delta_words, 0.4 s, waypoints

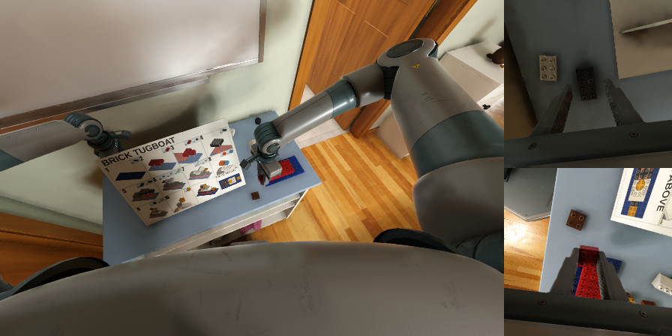R 46 660 320, -1 100 -1, -48 0 88, 30. L -507 675 377, 1 100 0, 38 0 -93, 56. Base. Head -5 61. Camera 725, 0 87 49, 100 0 0

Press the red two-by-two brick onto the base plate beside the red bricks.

R right 115 down 2 away 72 cw 5 close 30 L right 0 B500500500
